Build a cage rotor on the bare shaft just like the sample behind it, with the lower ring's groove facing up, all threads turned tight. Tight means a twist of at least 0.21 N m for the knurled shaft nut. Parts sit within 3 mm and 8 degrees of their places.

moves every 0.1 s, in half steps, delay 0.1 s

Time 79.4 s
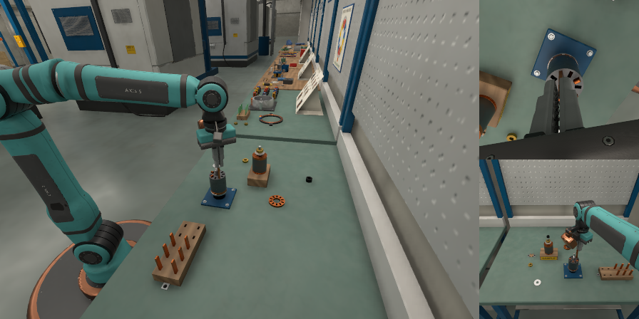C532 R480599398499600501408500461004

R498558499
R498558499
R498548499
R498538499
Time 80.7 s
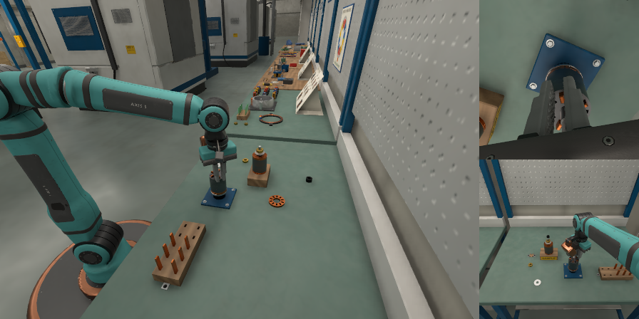C532 R480612397500600502408500461012

R493494486500504500500
R483486463500514500500
R470484427498526499500
R456490394498540499500
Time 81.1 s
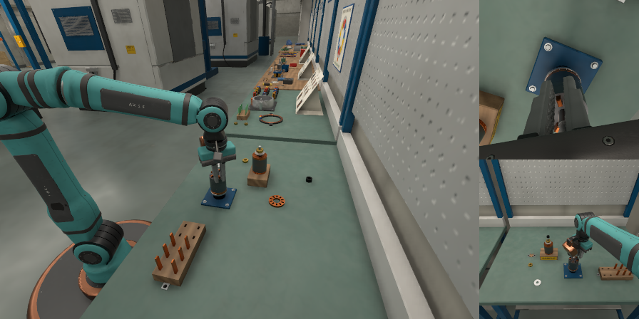C532 R479611395500600502407500464012

R447502370498548499500
R442510357498552499500
R441514353498554500500
R440514351498554500500
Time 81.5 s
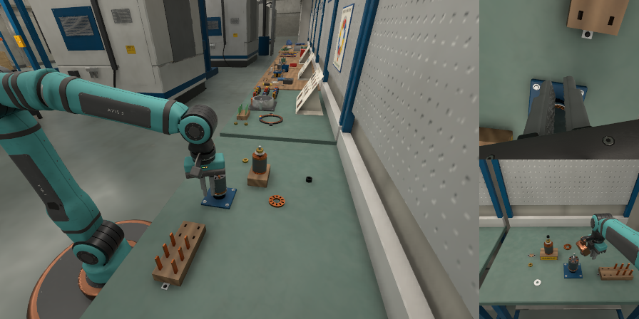C532 R471611376500600502401501488012

R442520357498552502500
R447528368496548502500
R458536396496538500500
R472544435496524501500
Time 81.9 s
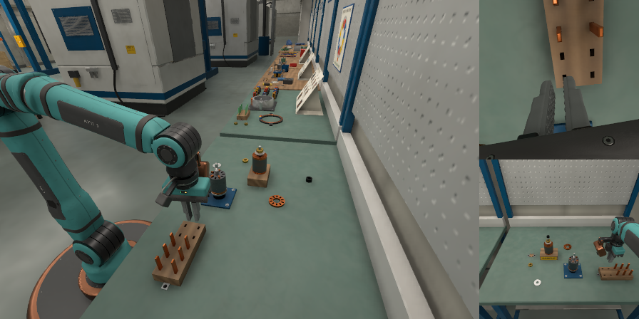C532 R463615354500600501401500516012

R484540468
R494526489
hold
hold
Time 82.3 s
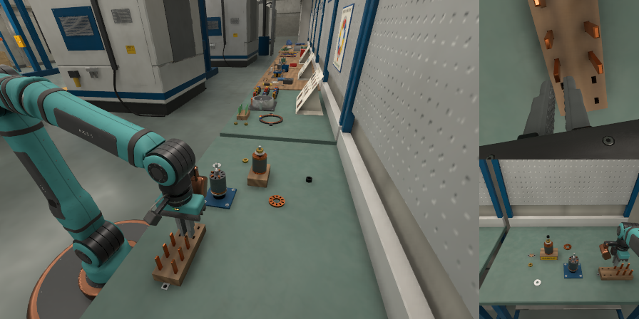C532 R460621348500600500403500523012

hold
R498498500500500500488
hold
hold
hold
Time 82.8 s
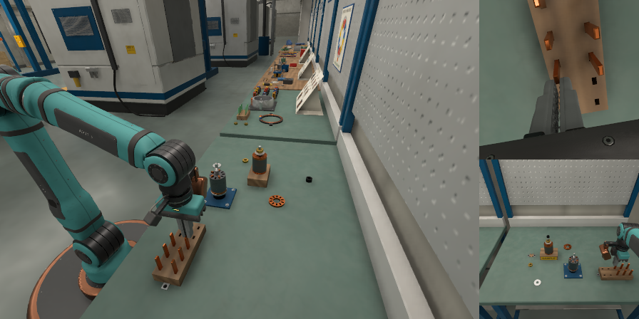C532 R460621348500600500403500523004

R498492500
R498462500
R501424504500502500500
R514396523500514500500
R529390551500528500500
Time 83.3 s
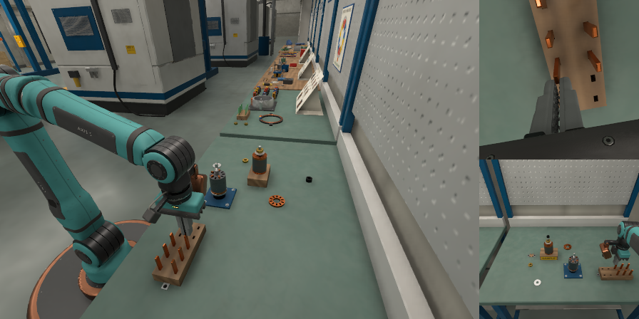C532 R460617348500600500403500523004

R548408585500548500500
R565428612500564500500
R575446630502574499500
R582452636502578499500
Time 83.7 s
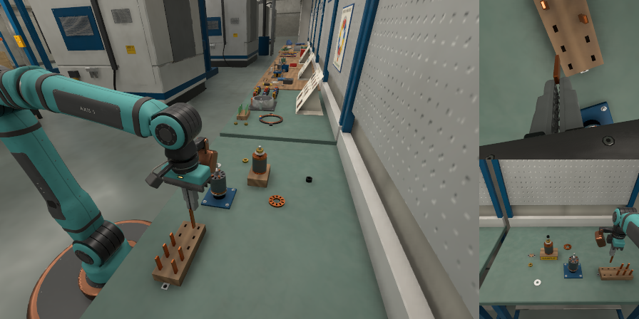C532 R467602358500600499409500543004

R582456640502580499500
R582456639502580499500
R579458640501580499500
R573458636501580498500
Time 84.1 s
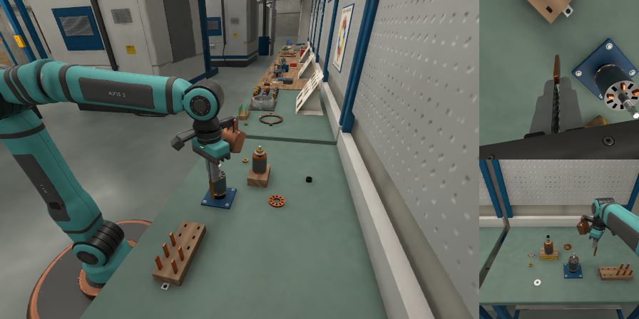C532 R479595379500600499435500576004

R546462631501580498500
R513470619503578499500
R484492588503562499500
R468512553502544499500
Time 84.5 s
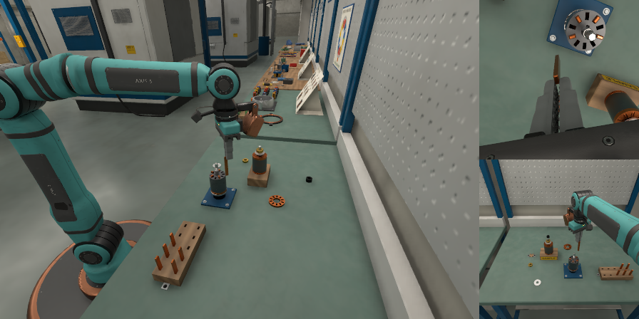C532 R488589399500600499472501596004

R471518525
hold
hold
hold
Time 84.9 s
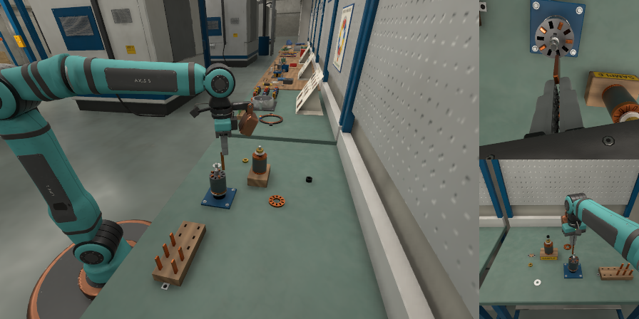C532 R485591406501600500491500600004

hold
R498510498
R498522498
R498528498
R498528500
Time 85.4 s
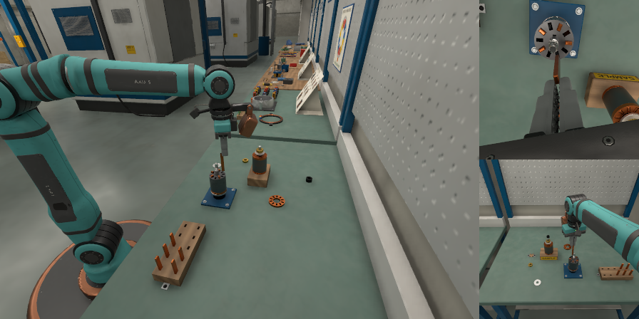C532 R484592406500600500491500600004

R498532500
R498538500
R498550500
R498556500
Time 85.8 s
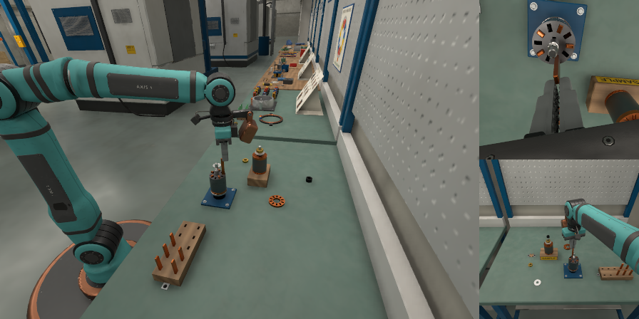C532 R484598406500600500491500600004

R496558500
R496556500
R498546500
R498534500
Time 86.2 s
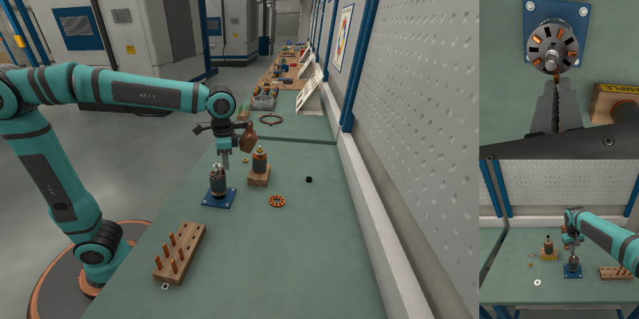C532 R484607406500600500491500600004

R498520498
hold
hold
hold
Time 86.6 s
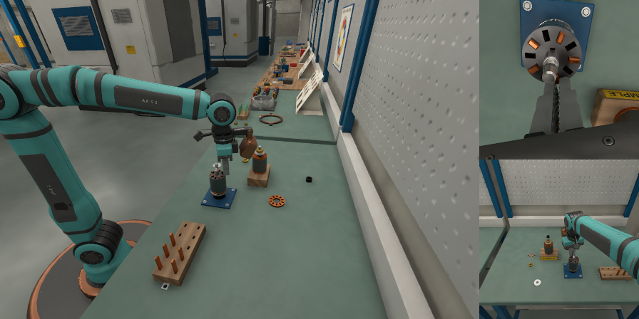C532 R484611406500600500491500600004

R498498500500498500510
R498498500500498500508
hold
hold
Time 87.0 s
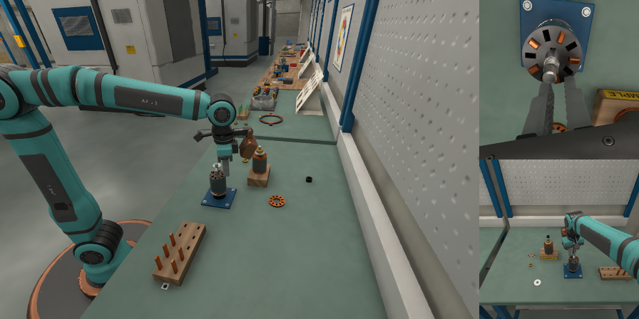C532 R485612406500600500491500600011

R500492498
R513466495500498500500
R521438486500492500500
R510426457500472500500
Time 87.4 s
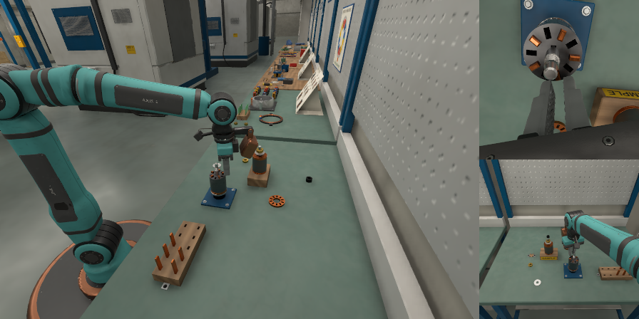C532 R485610406500600500490500600012

R486434424500450500500
R454466397500432498500
R429500383498424500500
R412524380498422499500
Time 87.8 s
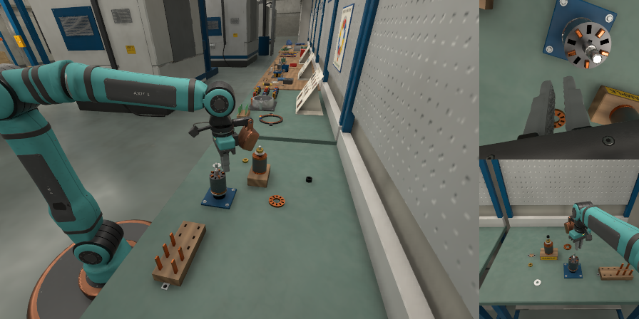C532 R484601395500600501465499594012

R406534379498422499500
R403538379500422500500
R403540377500422500500
R402540376497422500500
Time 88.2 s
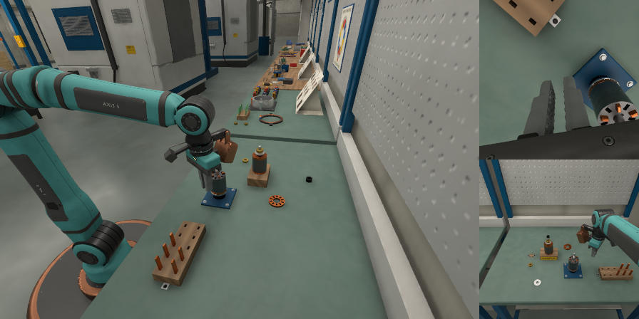C532 R470606376501600501430500571012

R402540378497422500500
R409546386497428500500
R419550401498438501500
R443554429498456501500
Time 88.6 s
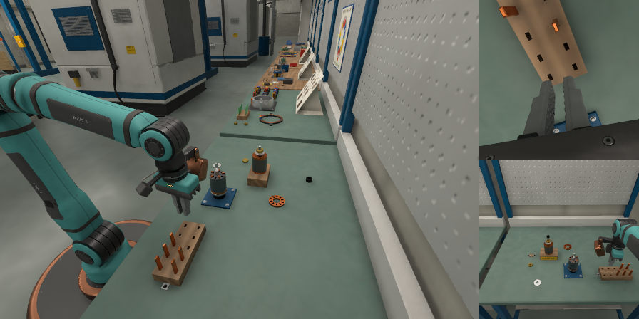C532 R455613357501600501407500537012

R466552459
R485538484
hold
hold
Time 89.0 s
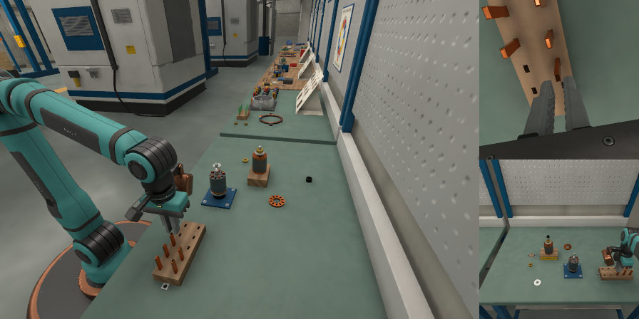C532 R450620350500600501403500523012

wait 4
R499498502
hold
hold
R499498502500500500488
hold
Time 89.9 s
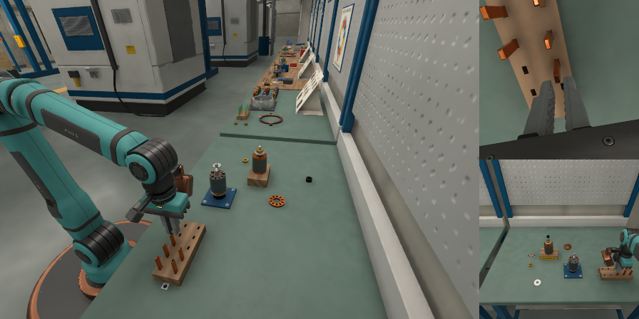C532 R450621350500600500403500523012

hold
hold
R498480500
R498450500
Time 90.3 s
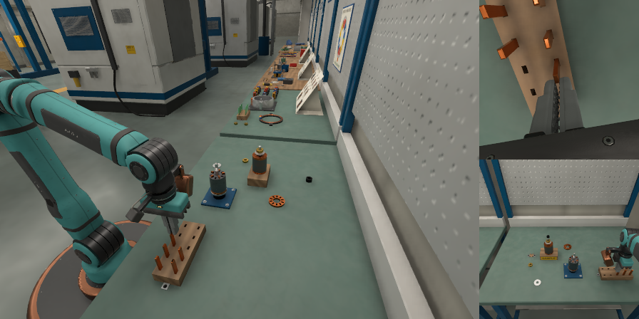C532 R450621351500600500403500523004

R500416510500498500500
R505394528500494500500
R512398559500486500500
R517418593500476500500
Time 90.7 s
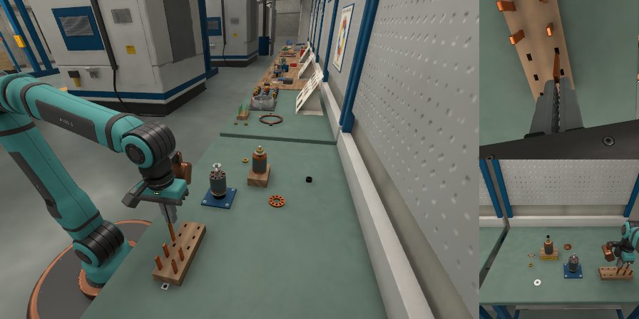C532 R450609353500600500402500522004

R524440622500470500500
R527454637500466500500
R530460645502464500500
R529462646502464500500
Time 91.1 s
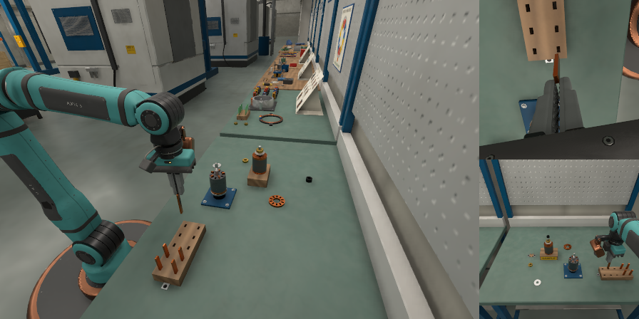C532 R454599370500600499400500507004

R528462647502464500500
R529462646502464500500
R528462646502462500500
R531464644502462500500
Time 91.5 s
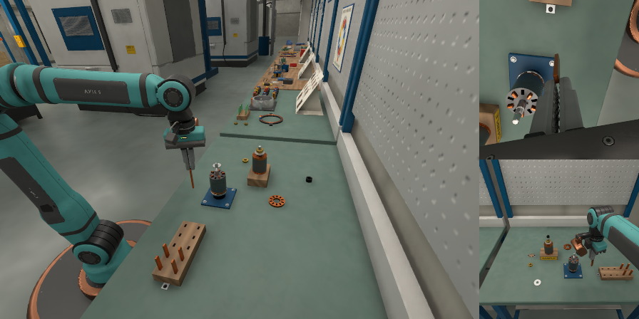C532 R459593392500600499401500487004

R543466626502462500500
R559470598502464500500
R567486561502470501500
R561508527502478501500
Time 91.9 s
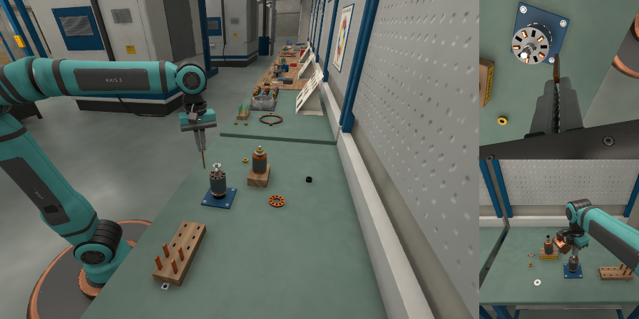C532 R466588411500600499405500468004

R542520507
R520518497501494498500
hold
hold
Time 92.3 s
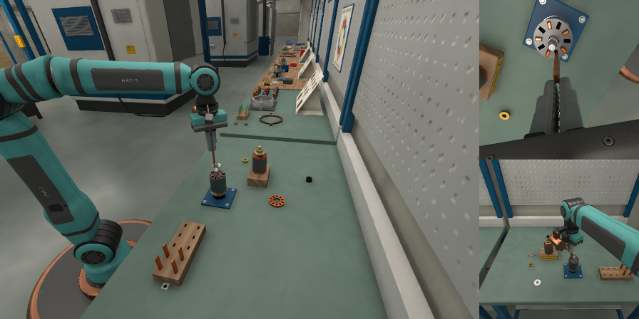C532 R473591413500600500408500461004

hold
hold
R498498499
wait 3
R498510499504500502500
R498520499506502502500
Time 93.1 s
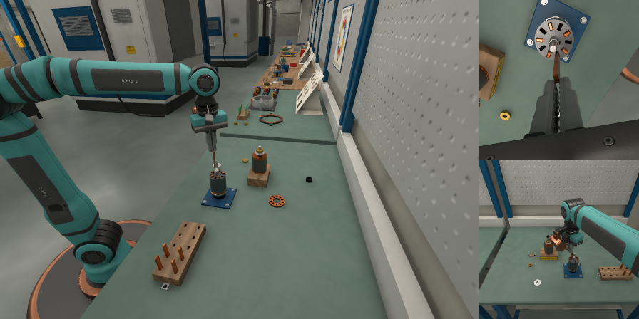C532 R473591413500600500408500461004

R501528498
R499528497
R498532499502500501500
R498538499
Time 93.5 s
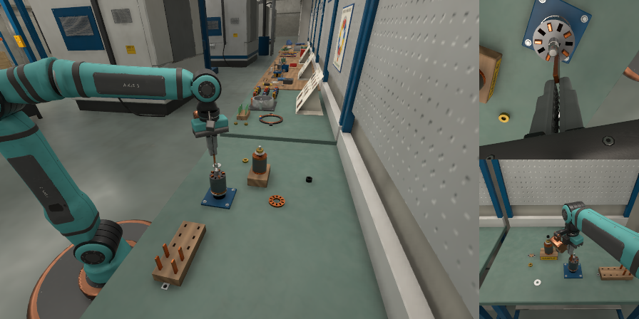C532 R473595413499600502408500462004

R497548501
R498556499
R497558501
R498556499
